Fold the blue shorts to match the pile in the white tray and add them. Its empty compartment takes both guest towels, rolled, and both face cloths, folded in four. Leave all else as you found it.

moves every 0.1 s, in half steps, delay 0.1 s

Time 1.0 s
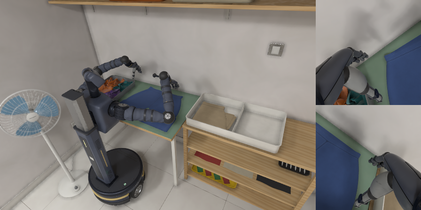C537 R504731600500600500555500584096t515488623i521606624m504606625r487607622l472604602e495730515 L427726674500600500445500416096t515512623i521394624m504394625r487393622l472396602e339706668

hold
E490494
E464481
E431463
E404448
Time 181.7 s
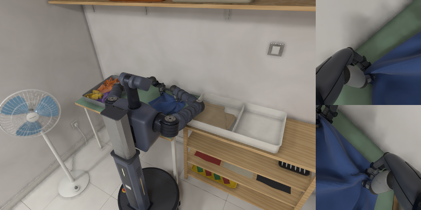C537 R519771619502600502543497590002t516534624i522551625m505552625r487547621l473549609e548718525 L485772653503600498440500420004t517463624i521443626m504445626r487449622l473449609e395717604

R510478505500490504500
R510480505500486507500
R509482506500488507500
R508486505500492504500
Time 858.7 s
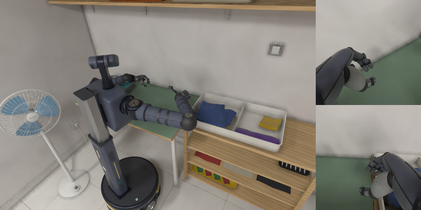C537 R522730570476580555574479564044t515517624i521576626m504576625r487577622l472578609e522684449 L452732635541590515445537425021t515471624i524435625m506435625r490459566l478461559e347729632

L466502550502494500500t500513500i500488500m500487500
L458502563504494500500
L455502567506494500500
L455504565506492500500
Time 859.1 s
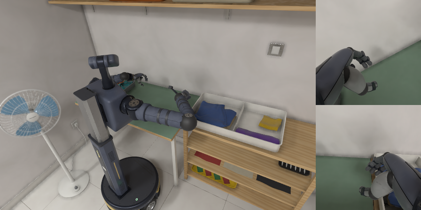C537 R522730570476580555574479564044t515517624i521576626m504576625r487577622l472578609e522684449 L445732647540590519448539424045t515483624i524423625m506423625r490459566l478461559e337724631

L454504563506492500500
L452504561504492500500e444444492
L448506559504492500500
L446506556506492500500
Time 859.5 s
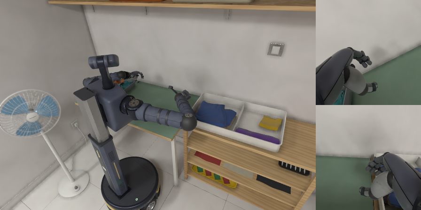C537 R522730570476580555574479564044t515517624i521576626m504576625r487577622l472578609e522684449 L433733662538589525453542422047t515484624i524423625m506422625r490459566l478461559e322710629

L444506552506492502500
L443506548504492500500
L441508546502494500500
L439510544502494502500
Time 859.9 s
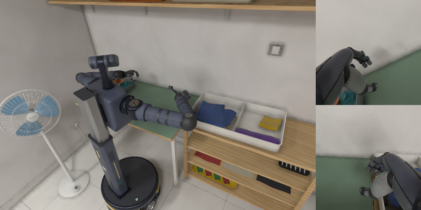C537 R522730570476580555574479564044t515517624i521576626m504576625r487577622l472578609e522684449 L422735672536588529457544421047t515484624i524423625m506422625r490459566l478461559e315698627

L439510546502492500500
L439514546502492500500
L439516546502494502500
L439516546502494502500
